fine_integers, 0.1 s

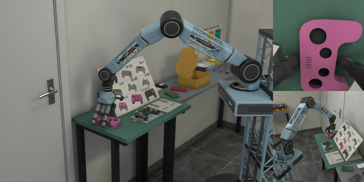R 836 -57 825, 1 0 -100, 41 91 1, 73, tips 0 -50 176, 30 117 163, 0 47 178, -30 124 157. Camera 719 1862 1683, -3 -94 -34, -100 3 1
83561,-5721,82478,6587,30651,98,7348,0,-4971,17559,3034,11740,16331,0,4706,17772,-3034,12445,15720

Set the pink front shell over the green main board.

83571,-5719,82311,6588,30652,99,6729,0,-4522,17059,3034,12440,15731,0,4256,17272,-3034,12447,15718
